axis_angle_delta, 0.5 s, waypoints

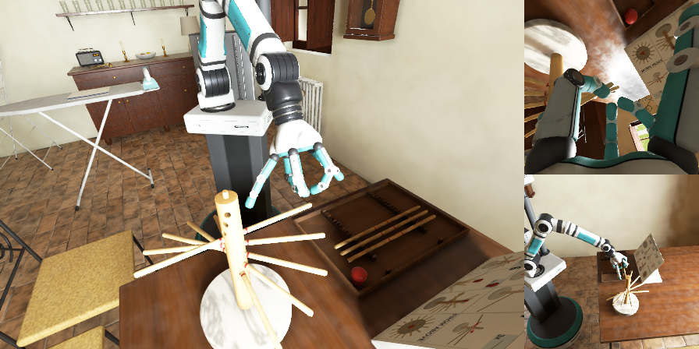R 602 420 270, 44 30 -85, 66 54 53, 17, tips 0 -17 131, 110 -36 131, 10 14 131, -10 13 132, -110 -36 131. Base. Camera 1008 451 589, -80 -24 -55, -24 97 -7

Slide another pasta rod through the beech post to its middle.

position: -8.6 8.8 0.8; rotation: -0.25 0.89 0.37 1.3; gripper: 1.9; thumb: 0.0 -0.1 0.1; index: 0.2 -0.1 -0.3; middle: 0.1 0.0 0.1; ring: -0.1 0.1 0.1; little: -0.3 -0.1 -0.2
base: 0.0 0.0 0.0
